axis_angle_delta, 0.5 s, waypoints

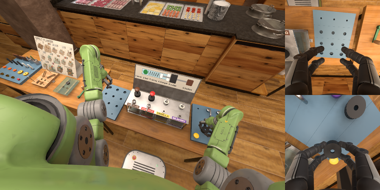R 421 -335 80, 0 0 -100, -74 -67 0, 28, tips 19 -22 146, 18 22 146, -18 22 146, -18 -22 146. L 486 414 230, 0 0 -100, 4 100 0, 44, tips 18 30 146, 18 -30 147, -18 -30 147, -18 30 147. Base. Camera 100 20 829, 52 16 -84, 28 -96 0

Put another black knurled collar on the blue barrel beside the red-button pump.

right position: 4.6 9.6 10.3; rotation: 0.00 0.00 1.00 33.9; gripper: 1.3; thumb: 0.0 1.4 -0.5; index: 0.0 -2.0 -0.8; middle: 0.0 -2.1 -0.8; ring: 0.0 2.2 -0.8
left position: 0.0 0.0 0.0; rotation: -1.00 -0.09 0.03 0.1; thumb: 0.0 0.0 0.0; index: 0.0 0.0 0.0; middle: 0.0 0.0 0.0; ring: 0.0 0.0 0.0
base: 0.0 0.0 0.0
